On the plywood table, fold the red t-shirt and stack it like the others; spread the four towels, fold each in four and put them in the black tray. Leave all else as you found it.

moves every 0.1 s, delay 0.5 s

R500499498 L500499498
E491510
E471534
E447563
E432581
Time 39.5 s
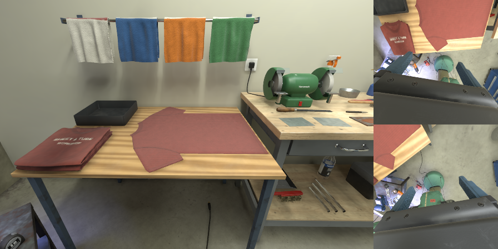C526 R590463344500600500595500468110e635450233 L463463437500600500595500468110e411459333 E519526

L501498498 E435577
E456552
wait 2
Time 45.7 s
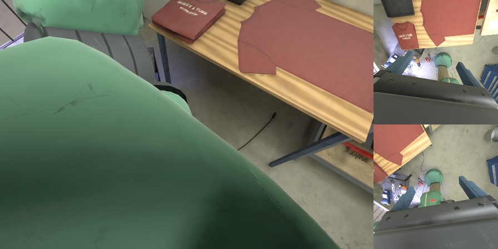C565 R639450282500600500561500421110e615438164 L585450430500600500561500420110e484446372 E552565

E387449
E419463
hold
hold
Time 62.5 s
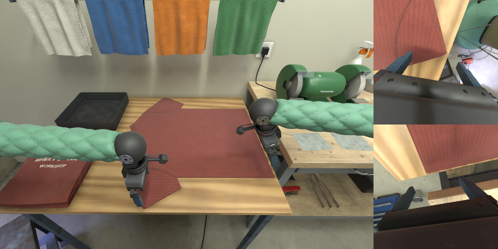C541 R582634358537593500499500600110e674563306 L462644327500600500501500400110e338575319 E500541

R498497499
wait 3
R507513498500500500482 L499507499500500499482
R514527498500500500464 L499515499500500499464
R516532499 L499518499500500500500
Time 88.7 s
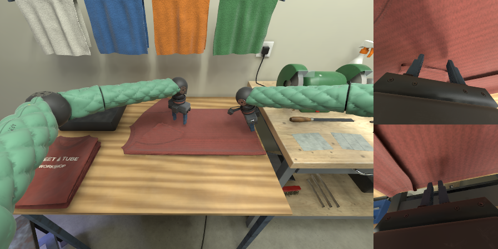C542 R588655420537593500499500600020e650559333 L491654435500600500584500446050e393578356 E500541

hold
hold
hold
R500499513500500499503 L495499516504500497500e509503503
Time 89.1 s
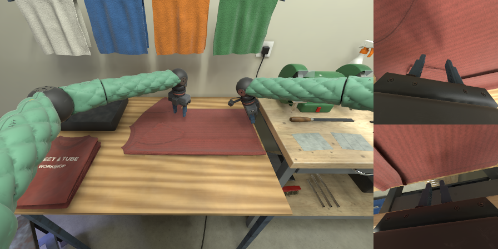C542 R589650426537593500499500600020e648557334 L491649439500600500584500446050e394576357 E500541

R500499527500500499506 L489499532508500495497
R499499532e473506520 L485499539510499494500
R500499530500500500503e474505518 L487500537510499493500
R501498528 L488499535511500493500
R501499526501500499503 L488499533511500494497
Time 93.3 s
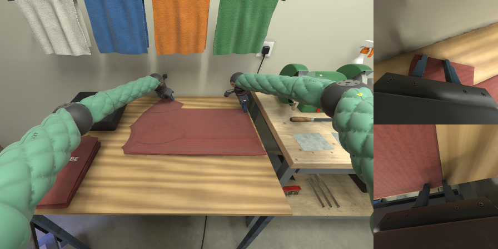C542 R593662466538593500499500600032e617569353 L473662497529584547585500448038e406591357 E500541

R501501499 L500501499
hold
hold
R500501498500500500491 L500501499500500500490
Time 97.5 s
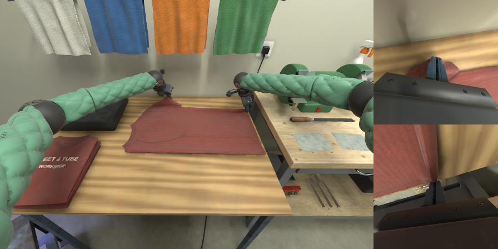C542 R593654458537592514499486599004e633563345 L473643483523578558593501463003e383583350 E500541

R500491490505500500500 L500473473501492500500
R500492489505500500500 L500476473501492499500e494494498
R500492489505500500500e503499498 L499480473501492499500
R500494489504500500500 L499485473501492500500
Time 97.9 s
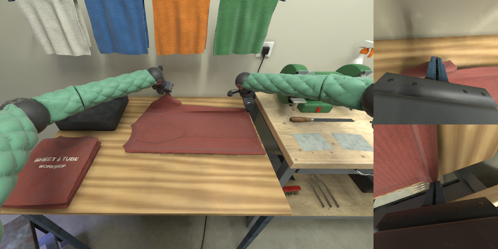C542 R593651455537591519499480598004e639561341 L473634475518576562596500471003e375580347 E500541

R499494489504500500500 L499487473500491500500
R499495489505500500500 L500490472500491500500
R500495489505500500500 L500491472500491500500
R499496488504500500500 L500493472500491500500
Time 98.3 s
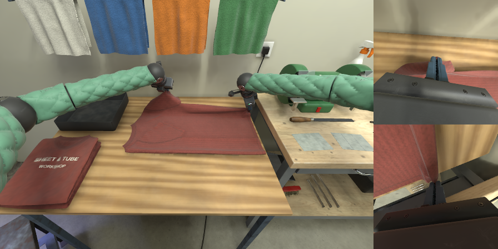C542 R593648451536589526499472596004e644559337 L473623464512575565599500483003e369576344 E500541

R500497488504500500500 L499495473500490500500e502502501
R500498488505500500500 L499499472500490500500e504503502
R499499487505500500500 L500502472500491500500e503505501
R499501487505500500500 L500506472500492500500
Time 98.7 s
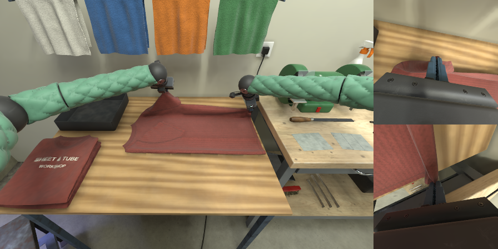C542 R593647447536587532499466594004e649558334 L473619452503574567600500495003e366576343 E500541

R500501488505500500500 L499508472499492500500
R499502489505500500500 L499510473499491500500
R499502489504500500500 L500511473500491500500
R500503488504500499500 L500514473500492500500e505511501
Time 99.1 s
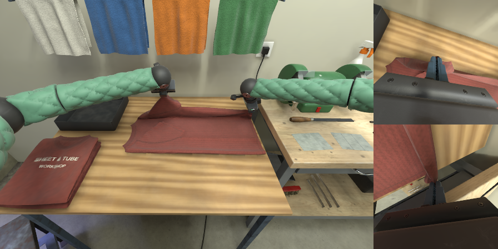C542 R593646442536585539499459591004e653558330 L473618439493574567599500511003e365576342 E500541

R499503488505500500500 L499517473500492500500e506511501
R499504488505500500500 L499520473500492500500
R499505488505500500500 L499522474500492500500
R500506489505500500500 L499524475500492500500
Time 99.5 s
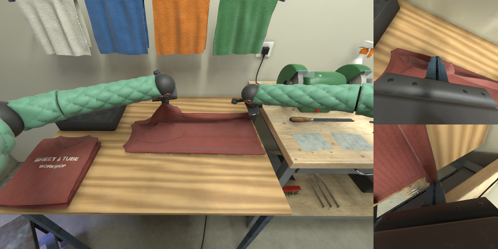C541 R593648437536582544499453588004e657559327 L473623428485575565597500523003e365581341 E500541

R499505491505500500500e499504501 L499524478500492500500
R499506492504500500500e498505502 L500525480500493500500e508517500
R499506492504500500500 L499525482500494500500e508515500
R500506492504500500500 L499524483499495500500e507515499
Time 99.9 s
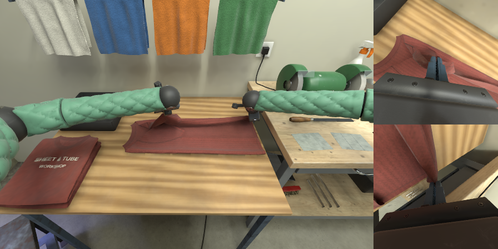C541 R593650433536579549499447585004e660561324 L473630418478574563594500533003e366586341 E500541

R500507493504500500500 L500525484499495500500
R499507494504500500500 L500524487500495500500
R499506495504500500500 L499523488500496500500
R499503497 L498514493
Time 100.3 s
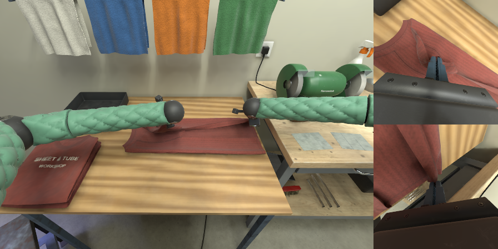C541 R593653429536576554499442582004e661563322 L473641409471574560590500543003e368593340 E500541

L499504497500499500500
hold
hold
hold
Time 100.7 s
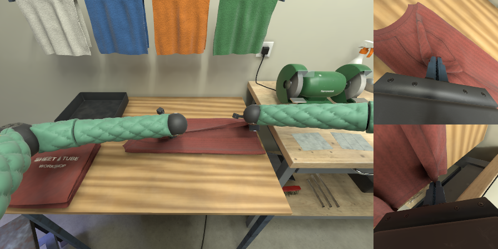C541 R593657427536573559500437578004e662565320 L473652403467575557587500550003e370600338 E500541

hold
hold
hold
R499499499
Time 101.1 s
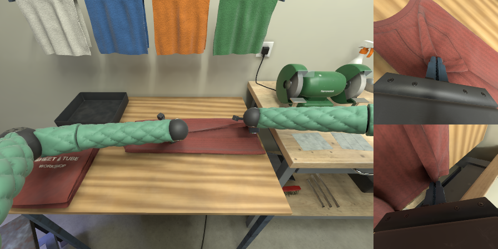C541 R593657427536572559500436577004e662566320 L473655402466575557586501551003e370601338 E500541

hold
R499498499501500499500
hold
L498491505500501500500
L497476516500503499500e498484505
L496466524499505499500e498478507
L495464526499506499500e497479506
L495468526499506499500e498483505
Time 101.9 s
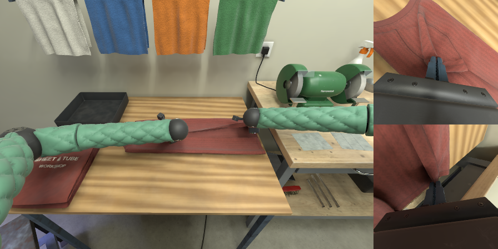C541 R593657427536571560499436577004e662566320 L473655402466575557586500551003e370601338 E500541

L496471526500505499500e499483505
L496475526500505499500
L496476528499505499500
L496478529499505499500
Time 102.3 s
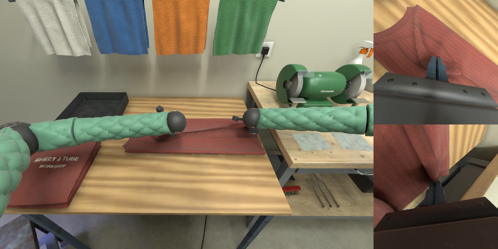C541 R593658427536571560499436577004e662566320 L472645410470576558589500546003e368593340 E500541

L497479530499506500500
L497483525499506500500e505490506
L497487519499506499500e503491504
hold
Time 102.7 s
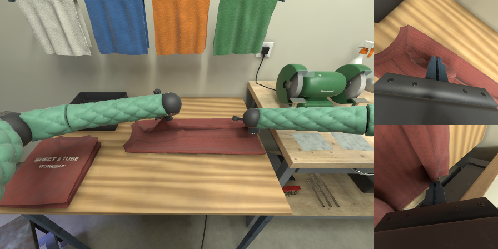C541 R593658427536571560499436577004e662566320 L470633423476577559593500538003e367586341 E500541

R499498499 L498500496501498500500
L498507485501495500500
L498513478501495501500
L498516475502495501500
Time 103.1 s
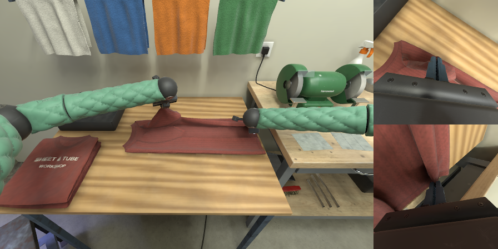C541 R593658426536571560499436577004e662566320 L469626433481578560595500531003e367581343 E500541

L499518473502494500500
L499521474501494500500e503514498
L499523476501495501500e504513499
L499524478501495501500e505517498
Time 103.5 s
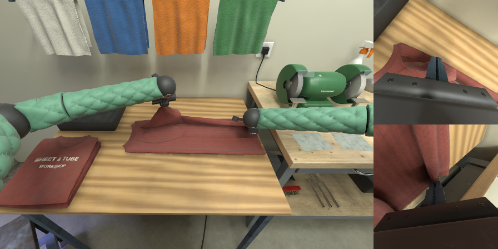C541 R593658426536571560499436577004e662566320 L469628431479578559594500533003e366583342 E500541

L500527478501494501500e506519498
L499530478501494501500e508520498
L499533478501495500500e507523496
L499526483501496500500e505519496
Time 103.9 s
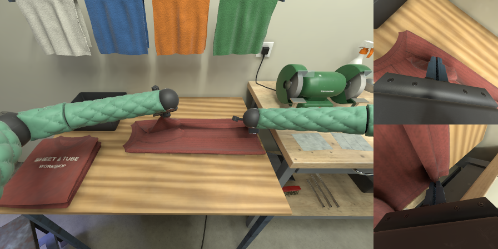C541 R593658427536571560499436577004e662566320 L469638419473576559591500541003e366589340 E500541

L500513491e505510499
L500501498
hold
hold
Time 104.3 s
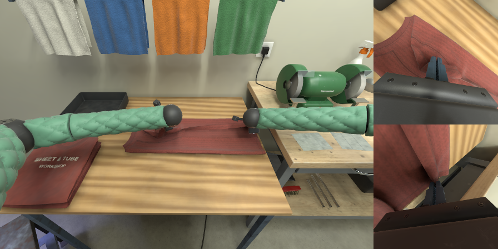C541 R593658427536571560499436577004e662566320 L468649411468575558588500548003e367597338 E500541

hold
hold
R499497497498501500510 L500499497501500500514
R499497495496501500515 L501499496501500500531
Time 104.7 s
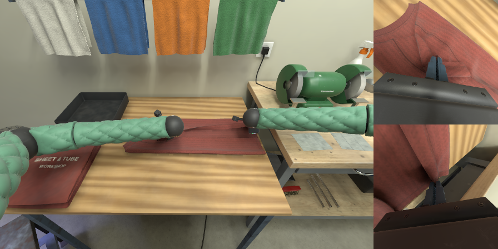C541 R593658427536571560499436577004e662566320 L469655408466574558587500550003e368599337 E500541

R499496496496501500500 L501499496
R500495497495500500500 L500498497499500499528
R499495498490500500500 L499498499494500497500
R499494499486501500500 L499497500490499494505
R498493500484500499500 L498496501488499492500
R498493500483500499500e483493518 L498495502487500492505
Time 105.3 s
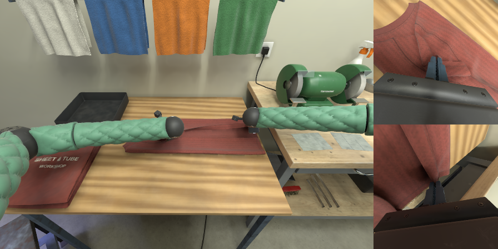C541 R593657426537574556500439580019e662565321 L469655407466574558587500550032e368599337 E500541

R496492501483500500500e482491519 L497493504487500493500
R496491502484500500500 L497492505488500493505e500495503
R496491502483500500500 L496491506487500492500e500496502
R496488504483500500500 L496488508487500492506
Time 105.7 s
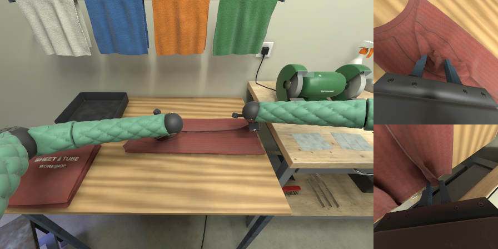C541 R592656425537582544500452588019e659562324 L469655407471581550586500551044e366599336 E500541

R496489504483500500500 L496491508487500492500
R496489504485500500500 L496490508488500493500
R496492503491500500500 L497493505493500495500
L498496501
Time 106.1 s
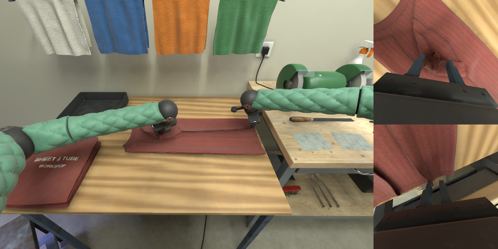C541 R591653426537591520500479598019e654557330 L468651410482593531586500551054e365597336 E500541

hold
R500498498
R500498498500501500503 L500500501500500500496
R498496496501506501500 L501503511497502499500
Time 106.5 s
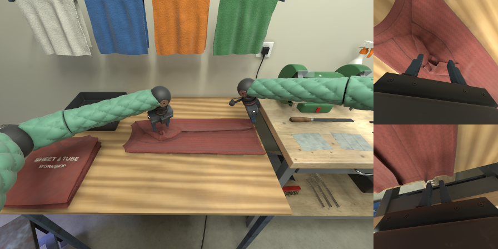C542 R590649428537593500500500600019e647556335 L467649413491598515586500551060e365596336 E500541

R497493493501510503504 L501505520494505498493
R496492492502512504500 L502507522493506497500
R495491491502513505500 L502508519493505497497
R494491490502514505500 L502508513494505496500
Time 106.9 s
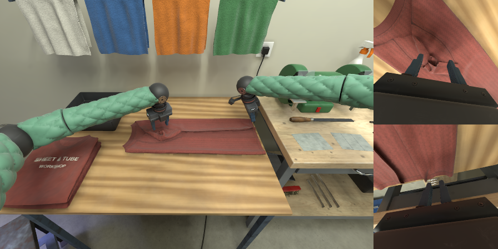C541 R590649428537593500500500600019e647556336 L467648413492598515586499551060e365596336 E500541

R494492490502513505500 L501509507494506496500e514503508
R492492490502512505500 L501512502496505498500
R492492490502513504504e499503501 L500514500499504500500
R491493490501513504500e497502503 L500513498500503500500
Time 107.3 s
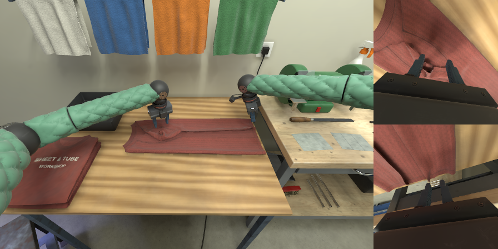C542 R588647425531595497517498599023e649557333 L468652422496600506590501544050e371597339 E500541

R490493491502513505505 L500511497500503500500e507507501
R490494490502513505500 L500505495
R489494490502513505500 L501500492
R489497489501513504500 L501500486
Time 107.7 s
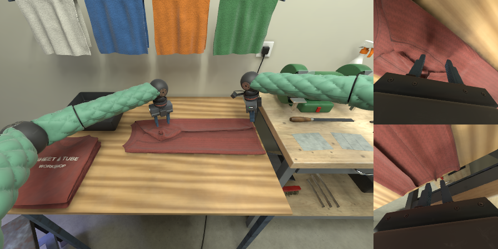C542 R586644421524597494536497593023e652557331 L469657424499600500593501537050e373598341 E500541

R489496490502513504500 L502498483
R489497489502512505500 L502498480
R488497489502512505504 L502498477
R487497489504513504500 L502498477
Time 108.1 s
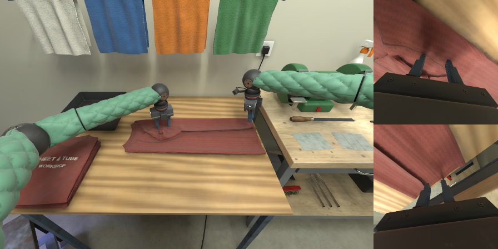C542 R582642418516598493552497585028e655557328 L469660423499600500594501535050e373600340 E500541

R486498489506513503500 L502499478
R486499489506512503500 L502499478
R484499488507513503500 L503499477e497502497
R483499488507513503500 L503499477
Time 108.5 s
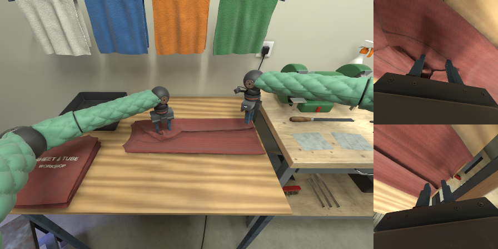C542 R577641413507600494569500572031e657558326 L470660414499600500594501535050e369601337 E500541

R482499488507513503503 L503498476
R481499488507512503500 L502498476
R480499488507512503505 L502499479
R478500487507513503500 L502499484
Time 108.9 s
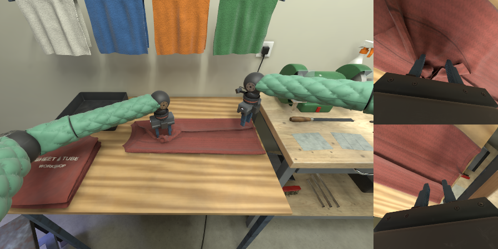C541 R572641410503600501580497560032e660560323 L471660406499600500594501535050e366602335 E500541

R478500488506513503500 L501498490501501500500
R477500487506512503500e493506507 L498495495503503500500
R476500487507512503500e492506508 L495491498506506501500
R475500487507513503500e490507510 L492485500507508502500
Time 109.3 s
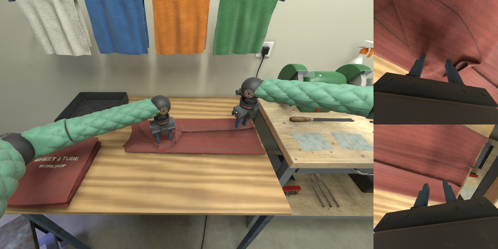C541 R564641405499599511590496542037e662562321 L473660396499600500594501535050e363603332 E500541

R474501486507513503504 L489481500508508502500
R474502486507512503500 L486477501508508502500
R475502487506512502500 L485476502507507502500e489484497
R485500492504507501500 L491485502504504501500
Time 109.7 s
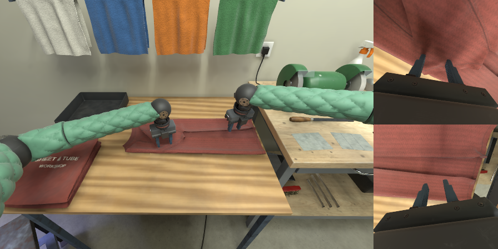C541 R553642399498597523598497522037e661564322 L472659393499600505595500531050e361602331 E500541

R494500496502502501500 L496494501
hold
hold
hold
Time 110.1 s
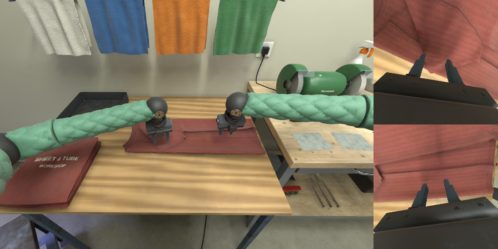C541 R544643394499595531600499505041e657567326 L468651394497599515598500520050e356596329 E500541

hold
R483498497 L491496514502502500500
R467499495500500500503 L482494529504504501497
R459500495e467506528 L477494534504505501500
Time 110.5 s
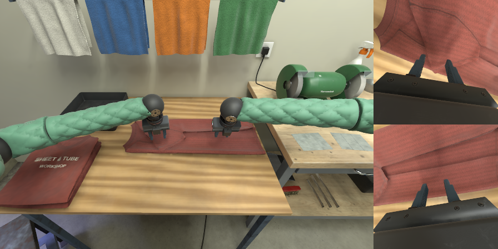C541 R541644393499594534600500501041e656568327 L466649394497598517598500518050e355595329 E500541

R459500495e465504528 L478495532505505500500
R458499495500500499500 L479495531505505500500
R458499495 L480496529505504501500
R459499495 L481496525505504501500e498495500
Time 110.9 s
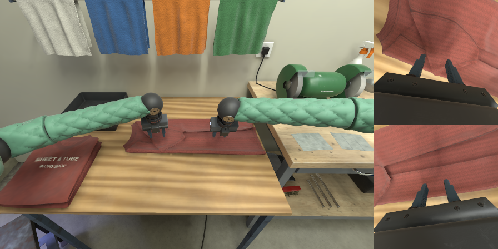C541 R533644392499594534600501501044e651570331 L462648403497598521599500514048e354594329 E500541

R459500496500500500503 L482497523505505500500e498494500
R459500497 L482497521505505500500e499499499
R457500497 L482498520505504501500e499500499
R456500498 L482500518
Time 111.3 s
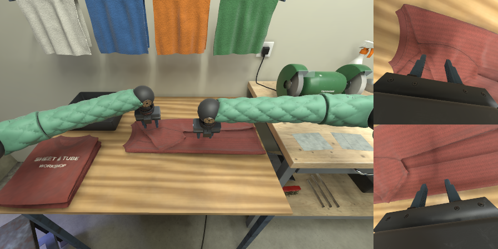C541 R515644390500594534600499501044e638571342 L453646416498596527600500507047e352591327 E500541

R456501498e457507518 L482500516501501500500
R453501498e454508517 L481502515
R453501499e453508515 L482504514
R453502498e453508513 L484505513
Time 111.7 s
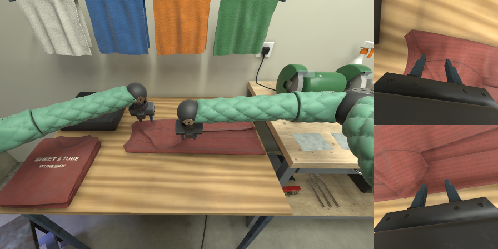C541 R499645390501594533600499500046e621574351 L446646424499594533600500501047e349589325 E500541

R453502498e453509511 L485505511
R455502499e453509509 L489505507
R455503499501500501500e453509507 L492505504
R457503499e455509505 L496504501
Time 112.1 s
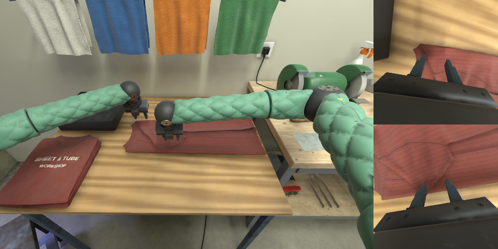C541 R478646389501594533600499500047e602576358 L438648432500594534600500500047e348588324 E500541

R460504498e457510503 L498504499
R462505498e458508502 L500504499
R464506499 L500503499
R469508499 L500504499
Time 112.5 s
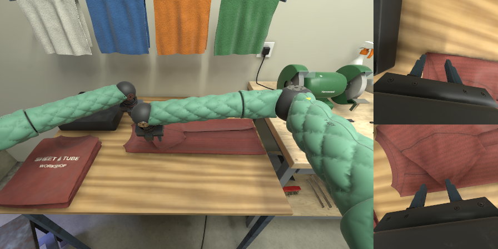C542 R458648389501594534600499500047e583578363 L433651435500594534600500500047e348589323 E500541

R474510499 L500504499
R483509499 L500504499
R491508499 L500504499
R496508499 L501505499
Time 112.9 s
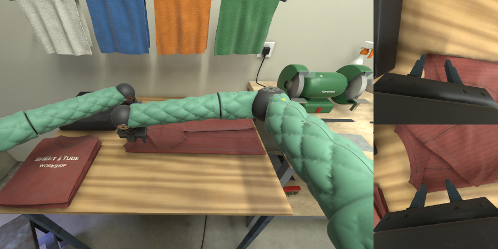C541 R439651389500594534600499500047e566580364 L432654435500594534600500501047e348590323 E500541

R498508499 L501504499
L501502499
R500500499
hold
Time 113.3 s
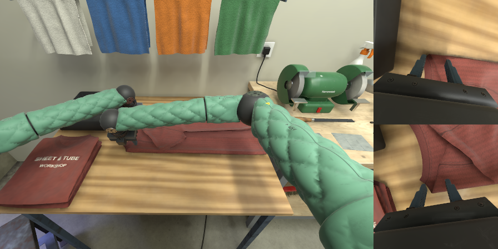C541 R433655389500594534600500500047e558584363 L432656436500594534600500501047e348591323 E500541

hold
hold
hold
R502498500 L502498499
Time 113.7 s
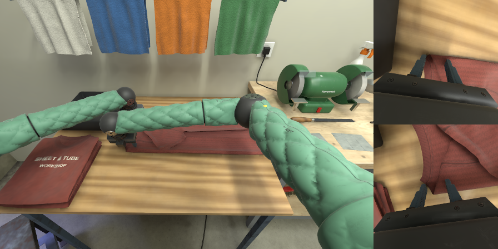C541 R432658389500594534600500500047e557586363 L432658436500594534600500501047e348592322 E500541

R503498500
L502498499
hold
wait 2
R501501499 L501500500
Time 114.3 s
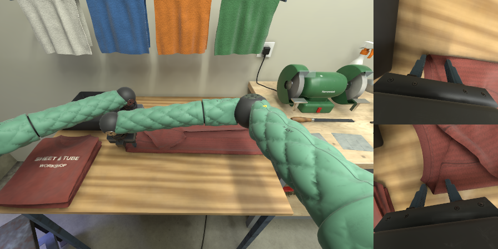C541 R432658389500594534600500500047e557586363 L432658436500594534600500501047e349592323 E500541

R502504500 L501503501
R503506500 L502506501
R503506501 L502506501
R502504501 L502504501
R501502500 L501502500
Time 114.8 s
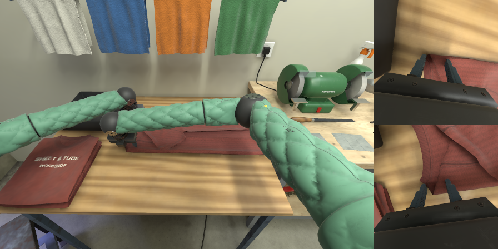C541 R432658389500594534600500500047e557586363 L432658436500594534600500501047e349592323 E500541

R501501499 L500501500
R501501500 L500501500500500500497
R501502500500500500497 L501501500
R500501500500500500490
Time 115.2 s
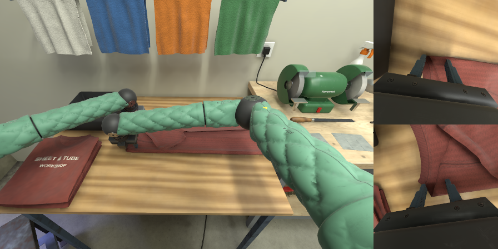C541 R433661390500594534600500500047e558588362 L432661437500594534600500501047e350593323 E500541

R500501500500500500505 L500502500
R500501500500500500509
R501501499
hold
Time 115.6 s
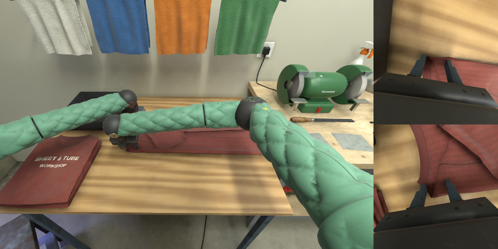C541 R433662391500594534600500500044e557588362 L432662437500594534600500500044e350594324 E500541

hold
hold
hold
hold
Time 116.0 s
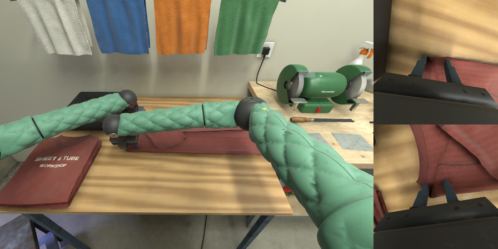C541 R433662391501594534600499500046e557588363 L432662437500594534600500500044e350594324 E500541

hold
R502501499500500501490 L501501500500500501492
R504501499500500501490 L503502500
R506501499500500501490 L505502499501500501490
R506502499 L505501499500500501495
R505502499500500501492 L505502499500499501490
R506502500 L505502499
R505502500500501500494 L505502499500500501493
